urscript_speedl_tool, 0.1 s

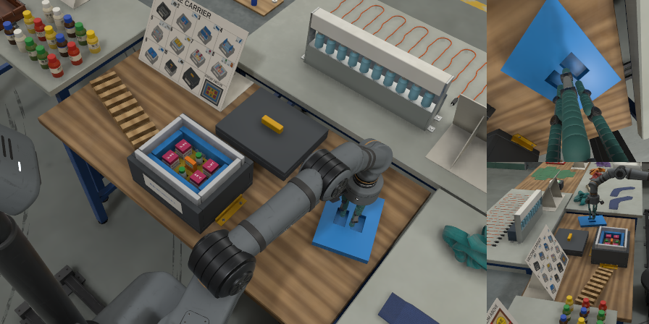R 339 1294 748, 0 100 0, 91 0 -42, 31. Base. Camera 1345, 1 81 59, 100 -2 0

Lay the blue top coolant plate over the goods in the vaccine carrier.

speedl(in_tool([0.011, 0.012, 0.020, 0.00, 0.00, -0.13]), a=5)
rq_move(193)
set_base([0.000, 0.000, 0.00])
